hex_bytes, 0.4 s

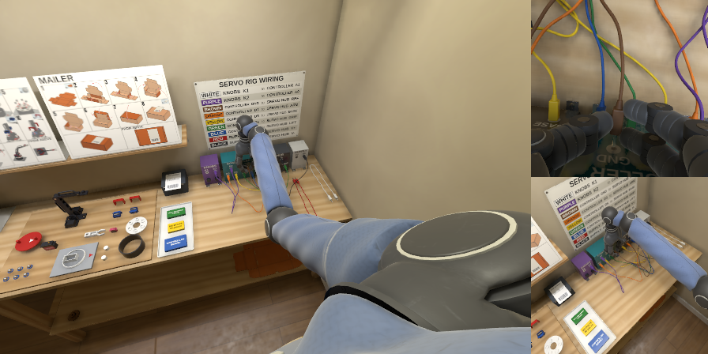R -92 835 897, 0 100 0, -95 0 -32, 7, tips 0 -18 176, 15 13 178, -15 11 178. Base. Head -34 45. Camera 944, 0 71 70, 100 0 0

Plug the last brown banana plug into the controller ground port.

7AB8058048008057EAFFF800800800800800800800800800800800800800800
